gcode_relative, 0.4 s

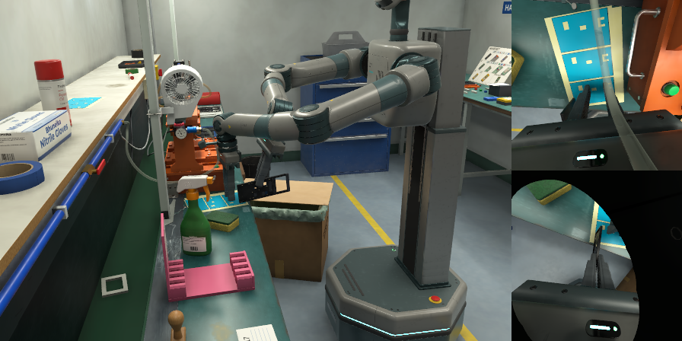R 603 193 74, 29 -11 -95, 20 -96 18, 5. L 703 149 13, 0 0 -100, 20 -98 0, 31. Base. Camera 780 1654 632, -11 -94 -33, -99 13 -3

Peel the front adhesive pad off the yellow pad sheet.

T1 G91 G1 X-0.9 Y-13.1 Z24.4 A4.0 B-9.9 C1.5 S0.1
T2 G91 G1 X0.0 Y0.0 Z0.0 A0.0 B0.0 C0.0 S31.4
